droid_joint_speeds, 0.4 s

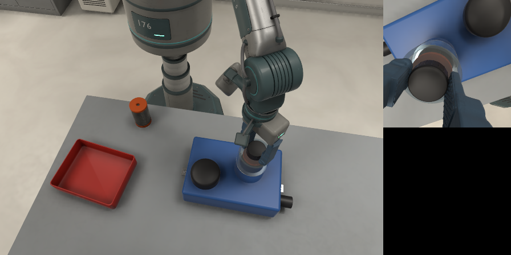R joints -41 55 73 1 52 -109, 539 448 195, -1 1 -100, -51 -86 0, 43. Torso joints 299. Base. Camera 877 442 790, -48 -20 -85, -35 94 -3

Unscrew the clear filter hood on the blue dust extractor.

[0.03, 0.03, -0.08, 0.00, 0.05, -1.40, 0.41, 0.000, 0.000, 0.000, 0.000]
